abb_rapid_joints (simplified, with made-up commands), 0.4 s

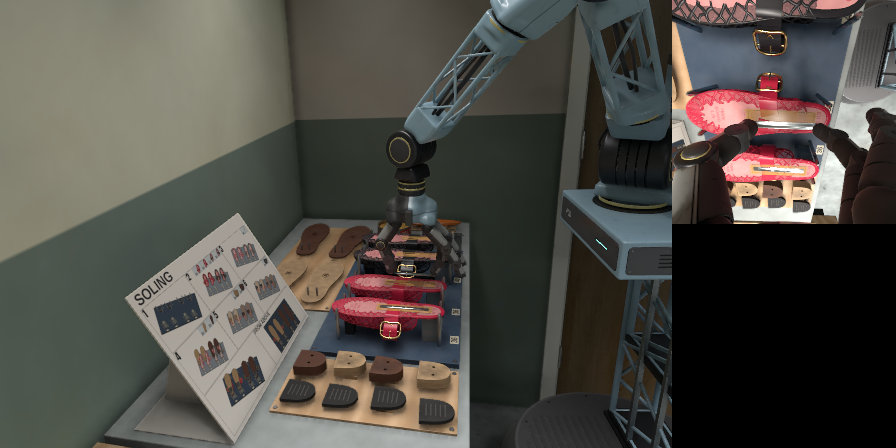R joints -55 38 -57 128 50 42 151, 555 71 115, 0 0 -100, -99 14 0, 75, tips 0 -48 176, 30 111 167, 0 50 178, -30 110 168. Torso joints 489. Camera 593 1146 604, 12 -94 -33, -99 -10 -6
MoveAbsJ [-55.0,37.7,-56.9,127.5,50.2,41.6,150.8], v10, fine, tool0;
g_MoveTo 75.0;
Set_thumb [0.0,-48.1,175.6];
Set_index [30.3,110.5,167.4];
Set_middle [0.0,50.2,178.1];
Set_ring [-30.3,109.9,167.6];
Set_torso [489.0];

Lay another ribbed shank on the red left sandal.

MoveAbsJ [-52.7,39.2,-54.3,127.7,52.7,39.9,148.6], v50, fine, tool0;
g_MoveTo 60.0;
Set_thumb [0.0,-45.1,175.2];
Set_middle [0.0,46.0,177.2];
Set_ring [-30.3,109.9,167.5];
